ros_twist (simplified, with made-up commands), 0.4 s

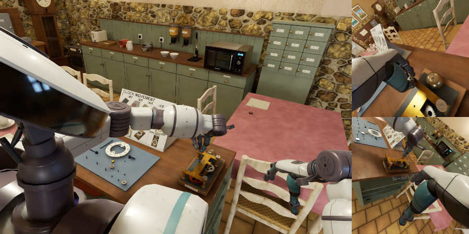R 495 -455 251, 0 0 -100, 87 50 -1, 119, tips 21 -14 152, 30 130 154, 6 130 155. L 823 -113 108, 1 3 -100, -66 -75 -3, 12, tips 21 -40 154, 34 -72 155, 8 -74 154. Base. Camera -108 -245 837, 83 25 -50, 30 -95 3

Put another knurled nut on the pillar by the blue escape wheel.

right_twist: {linear: {x: 0.000, y: 0.000, z: 0.000}, angular: {x: 0.00, y: 0.00, z: 0.00}}
right_gripper: {position: 0.119}
right_thumb: {thumb_x: 0.000, thumb_y: 0.000, thumb_z: 0.000}
right_index: {index_x: 0.000, index_y: 0.000, index_z: 0.000}
right_middle: {middle_x: 0.000, middle_y: 0.000, middle_z: 0.000}
left_twist: {linear: {x: 0.001, y: 0.000, z: -0.011}, angular: {x: 0.00, y: 0.00, z: 0.00}}
left_gripper: {position: 0.014}
left_thumb: {thumb_x: -0.007, thumb_y: 0.034, thumb_z: 0.008}
left_index: {index_x: 0.005, index_y: -0.022, index_z: 0.007}
left_middle: {middle_x: 0.000, middle_y: -0.017, middle_z: 0.006}
cmd_vel: {linear: {x: 0.000, y: 0.000}, angular: {z: 0.000}}
